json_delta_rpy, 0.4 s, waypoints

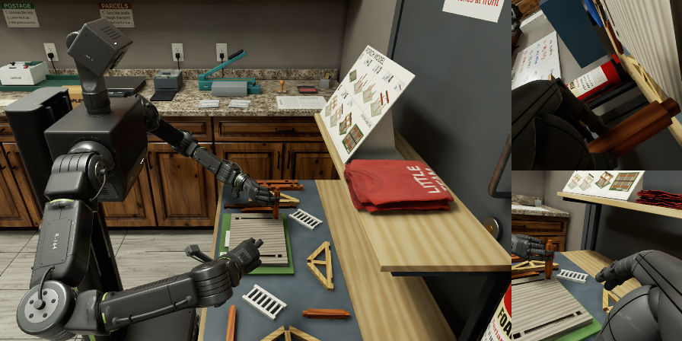R 444 -283 211, -14 64 -76, 77 55 32, 81, tips 13 -11 103, 20 89 104, 5 90 105, -8 34 56, -18 32 50. L 549 83 125, 97 -4 -23, 1 99 -10, 13, tips 13 -27 105, 18 -53 107, 0 -52 110, -8 -33 55, -18 -33 50. Base. Camera 481 -918 812, 0 87 -50, 100 0 0

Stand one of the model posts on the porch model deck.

{"right": {"thumb": {"thumb_x": -0.1, "thumb_y": 0.2, "thumb_z": 0.1}, "middle": {"middle_x": -0.5, "middle_y": 0.0, "middle_z": 0.0}, "ring": {"ring_x": 0.0, "ring_y": 0.0, "ring_z": 0.5}, "little": {"little_x": 0.1, "little_y": -0.1, "little_z": 0.0}}, "left": {"position": {"x": 1.7, "y": 0.9, "z": -2.5}, "rotation": {"roll": 3.9, "pitch": -2.1, "yaw": -3.9}, "grip": 0.00, "thumb": {"thumb_x": 1.1, "thumb_y": -18.1, "thumb_z": -6.4}, "index": {"index_x": -0.3, "index_y": 8.9, "index_z": -2.3}, "middle": {"middle_x": 1.1, "middle_y": 6.9, "middle_z": -2.3}, "ring": {"ring_x": -0.3, "ring_y": -0.2, "ring_z": -0.1}, "little": {"little_x": 0.1, "little_y": 0.0, "little_z": -0.1}}}
